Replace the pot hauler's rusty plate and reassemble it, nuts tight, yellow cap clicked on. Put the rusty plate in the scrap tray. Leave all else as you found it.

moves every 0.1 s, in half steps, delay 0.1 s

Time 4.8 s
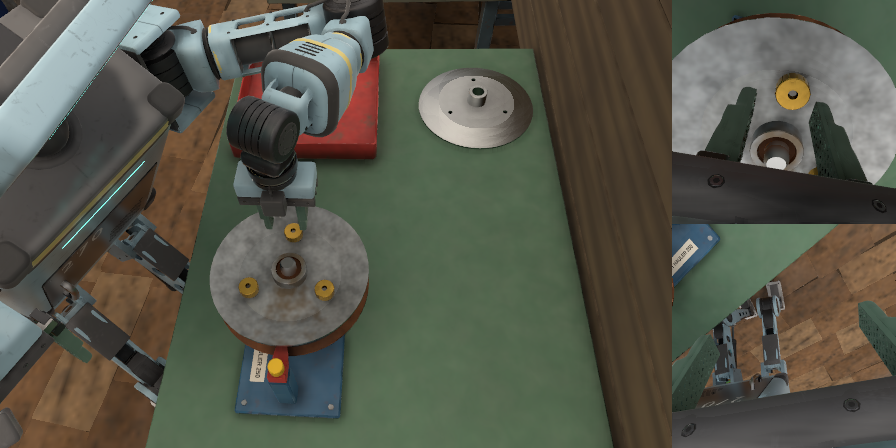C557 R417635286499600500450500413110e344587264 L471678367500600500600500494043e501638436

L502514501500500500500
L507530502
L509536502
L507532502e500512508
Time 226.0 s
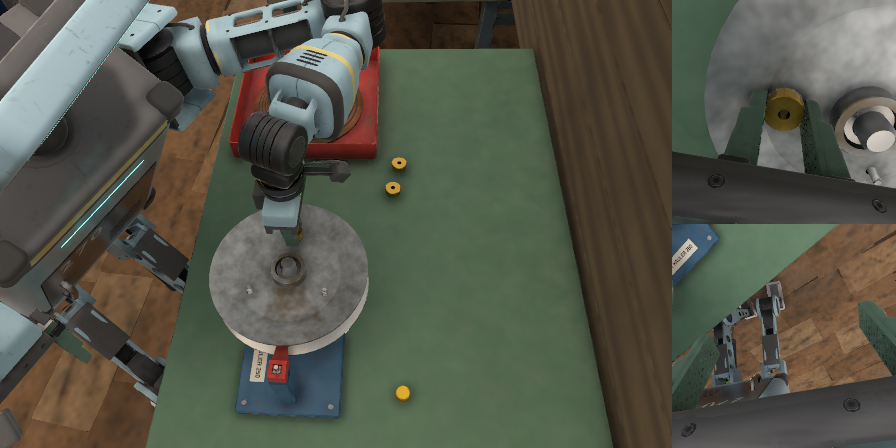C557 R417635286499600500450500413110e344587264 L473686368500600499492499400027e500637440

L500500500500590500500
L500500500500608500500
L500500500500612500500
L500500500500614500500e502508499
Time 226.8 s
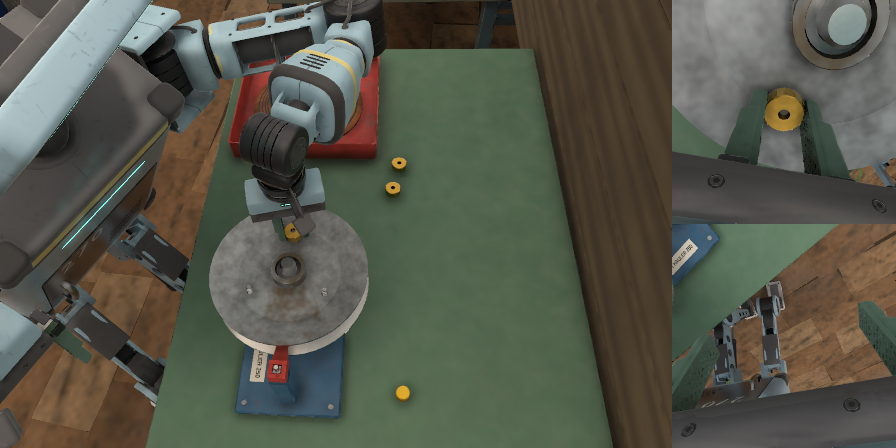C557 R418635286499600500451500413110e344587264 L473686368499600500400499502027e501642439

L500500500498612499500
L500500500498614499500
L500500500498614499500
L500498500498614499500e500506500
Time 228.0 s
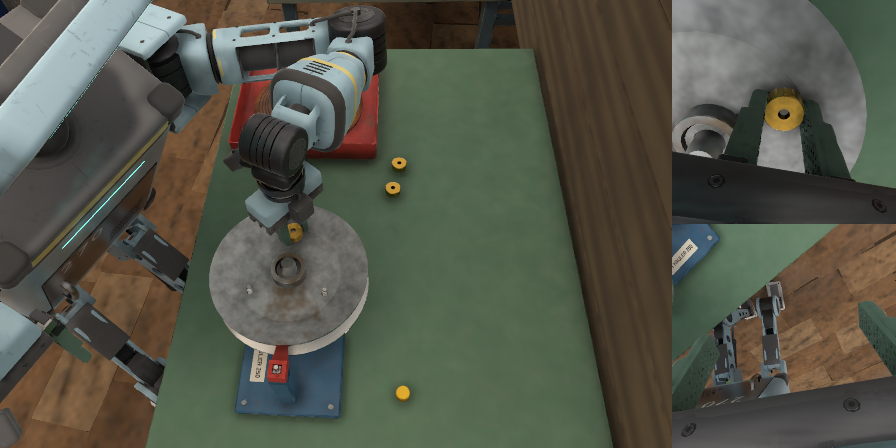C557 R418635286499600500451500413110e344587264 L473686368500600500582500558029e501648437

L498500501500530500500
L500500500
hold
L500500500500502500511
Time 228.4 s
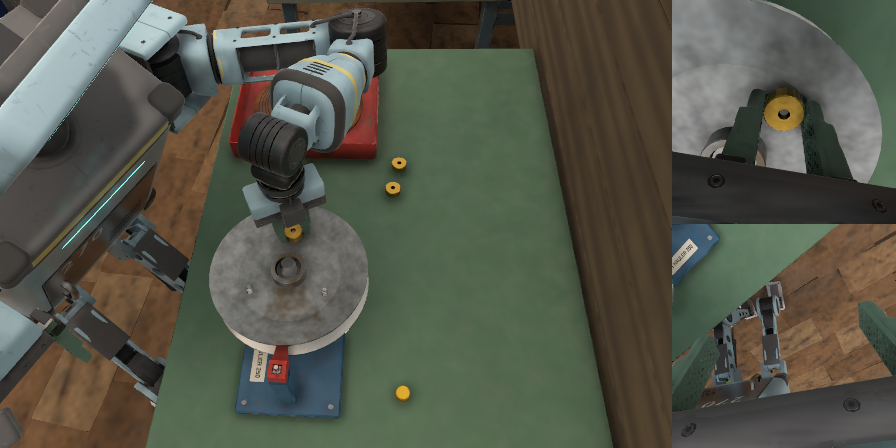C557 R418635286499600500451500413110e344587264 L473686368500600500592500539029e501649437

hold
hold
hold
L500496500
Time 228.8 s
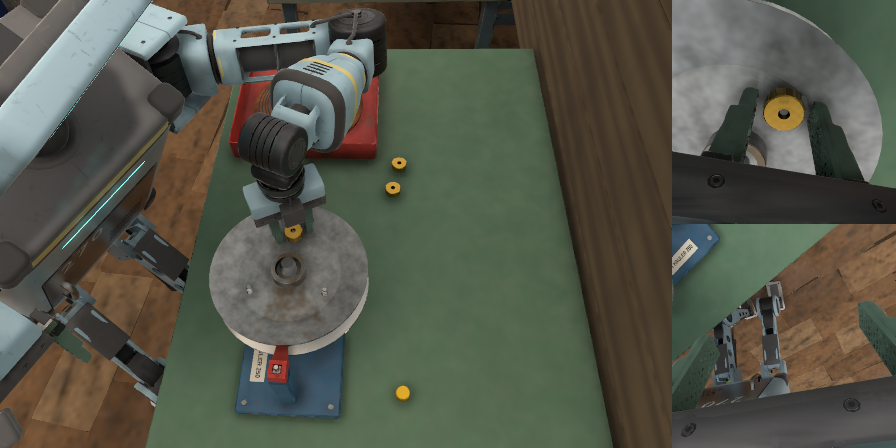C557 R418635286499600500450500413110e344587264 L473686368500600500592500538040e501649437

L500482500e500472506
L506468505500492500503e497454511
L529468527500456500500e493462546
L556476555500416500500
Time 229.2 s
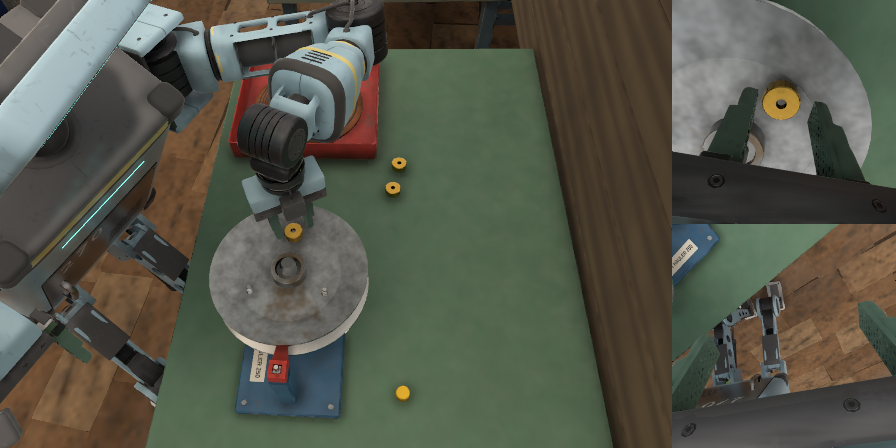C557 R417635286499600500450500413110e344587264 L475680370500600500586500550043e500642441

L576484574500396500500
L582494582501390502500
L585498584500390500500
L584502582502392499500
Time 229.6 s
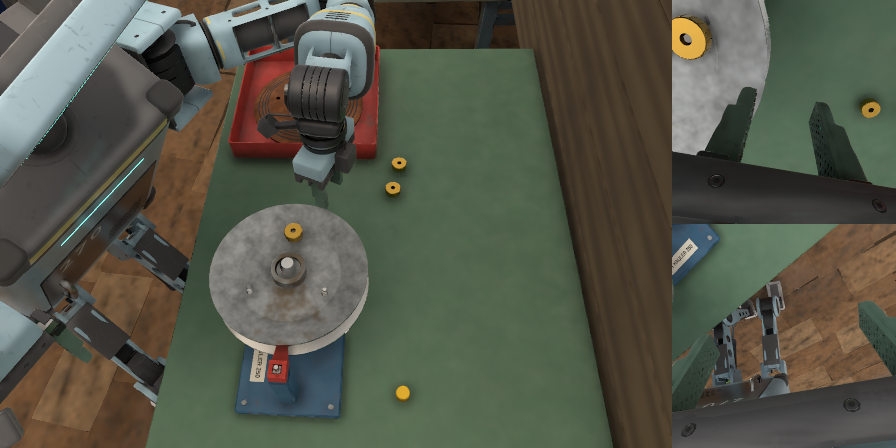C557 R418636286499600500451500413110e344586264 L492678387500600499523501597043e494642462

L579510577502392499500e466502570
L572522569502390499500
L561536559501390498500
L552550551499392498500
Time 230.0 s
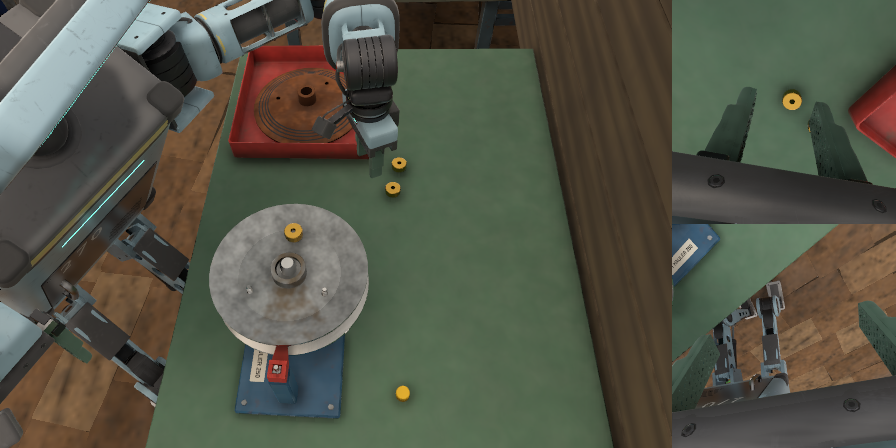C557 R417635286499600500450500413110e344587264 L508683403500600500444500583043e488644475

L543564542499392498500
L535574534500392500500
L524586524500392500500e488520516
L516594518499394498500e491518511
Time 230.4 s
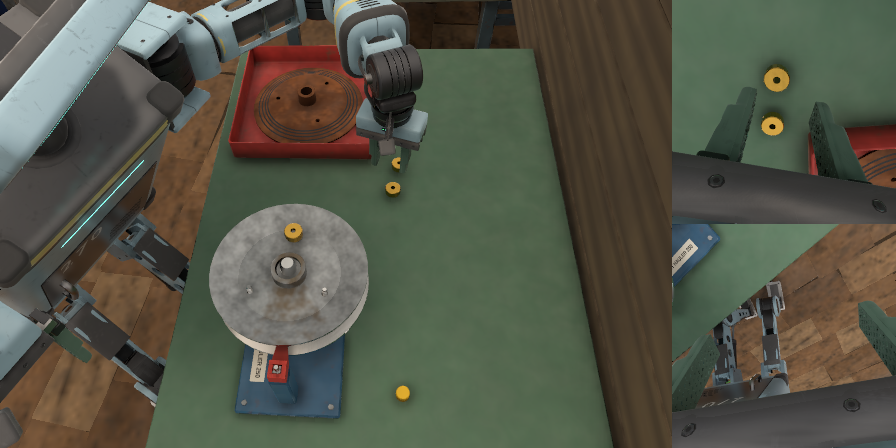C557 R418636286499600500450500413110e344587264 L515699410500600499401500516043e484649480

L509586510499410498500e495516506
L503568503500432500500
L500536500500464500500
L500512500500488500500
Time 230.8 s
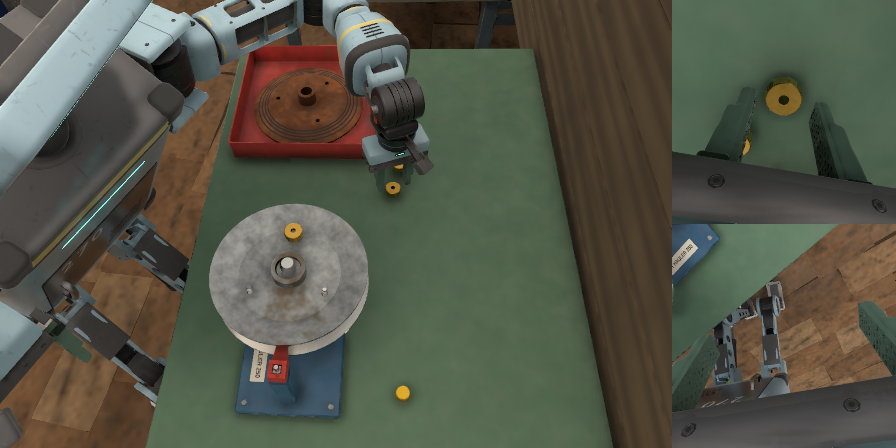C557 R418635286499600500451500413110e344587264 L517714412500600500406500466043e483652481

hold
hold
L500514500
L500528500
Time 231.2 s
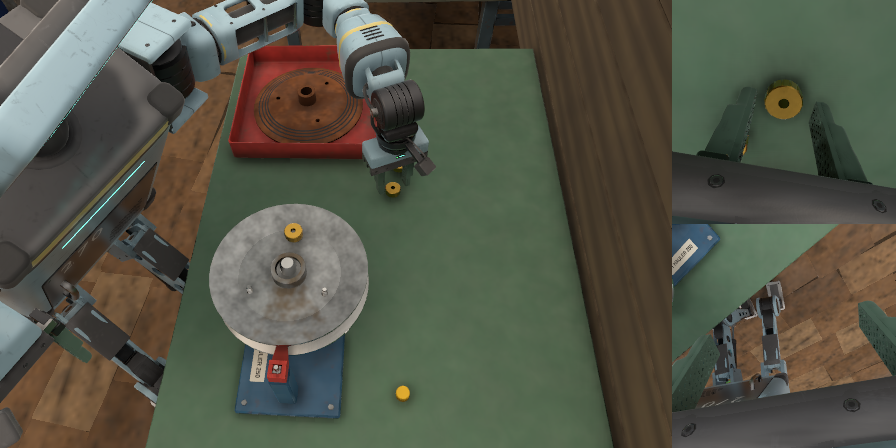C557 R417635286499600500451500413110e344587264 L517715412500600499406500465043e483653481

L500522500
L500508500500500500460
L500500500500500500460
L500500500500500500460
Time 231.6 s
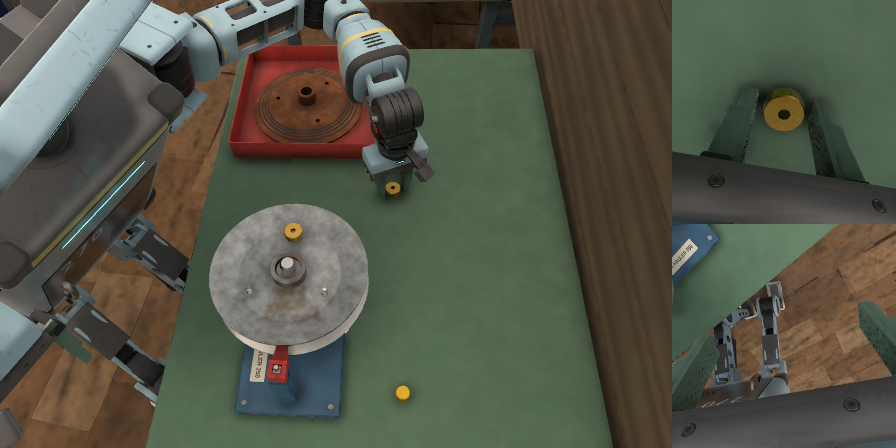C557 R417635286499600500451500413110e344587264 L517718412500600500406500465028e484654480

hold
L500496500
L500486500
L500468500499496498500
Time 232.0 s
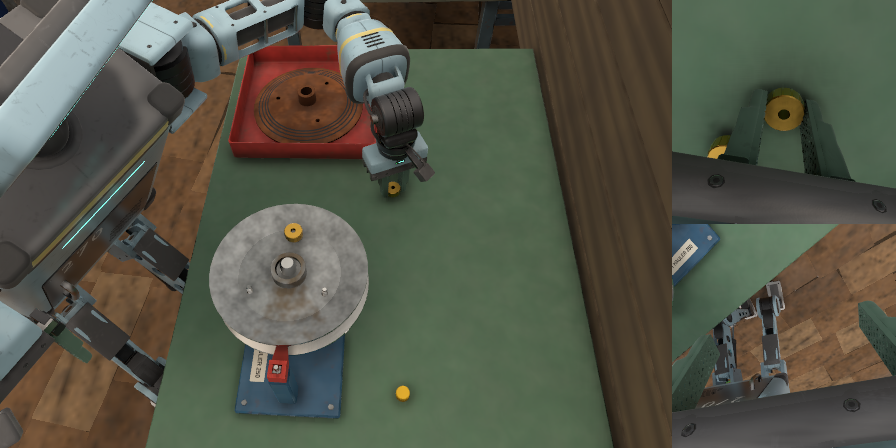C557 R418635286499600500451500413110e344587264 L517717412500600500406500465027e483653481

L499436496500474500500
L497406488500450500500
L490390472500430500500
L481390456502418499500e525466466
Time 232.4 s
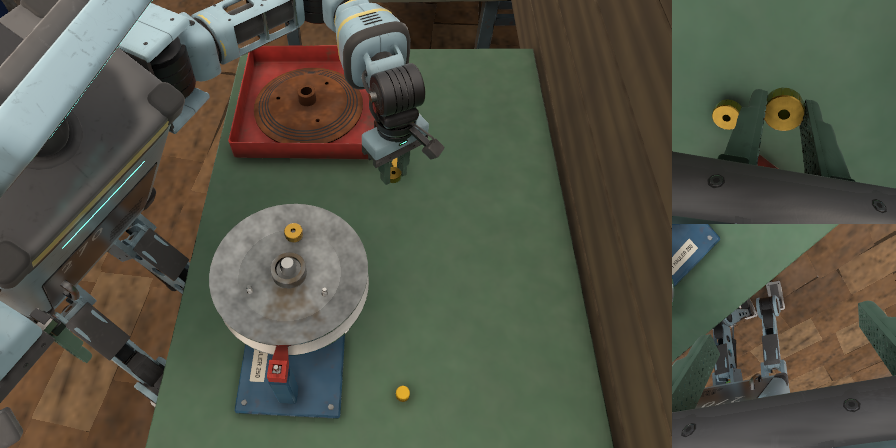C557 R418635286499600500450500413110e344587264 L516698409501600499423500436027e485649479

L471404438502414501500e535466448
L465420423500414500500e538464437
Re498500501 L459438408500414500500e537454427
L453452397500416500500e535450415
